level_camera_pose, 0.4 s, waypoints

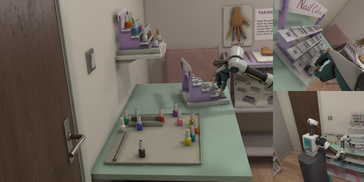R 416 601 1789, 2 100 4, -32 -3 95, 10, tips 15 34 124, 24 59 125, 7 58 125, -10 43 56, -22 41 51. Base. Camera 691, -3 31 95, 100 8 0
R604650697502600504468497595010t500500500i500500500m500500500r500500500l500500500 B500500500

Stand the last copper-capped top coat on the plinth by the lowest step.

R604651697502600504468497595000t502512496i498493497m500495498
